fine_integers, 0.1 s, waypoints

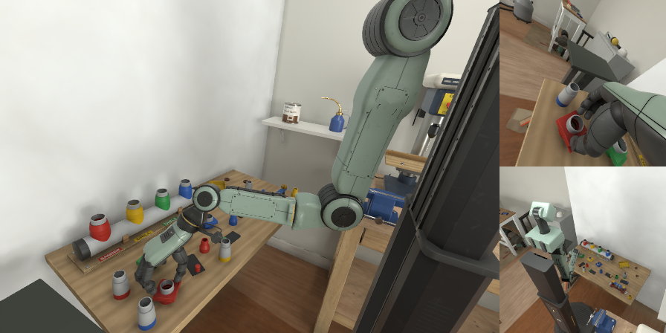R 480 229 49, 0 0 -100, 58 81 0, 47, tips 20 23 148, 31 89 150, 8 89 149, -14 48 79. Base. Camera 120 588 610, 35 -85 -38, -90 -41 10
47983,22925,4923,9550,29887,-5,4702,1961,2305,14840,3056,8910,15012,847,8923,14945,-1370,4845,7926,0,0,0

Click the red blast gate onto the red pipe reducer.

47941,22932,4827,9597,29884,-17,4732,1973,2248,14847,3059,8970,15005,853,8983,14950,-1368,4851,7889,43,0,0
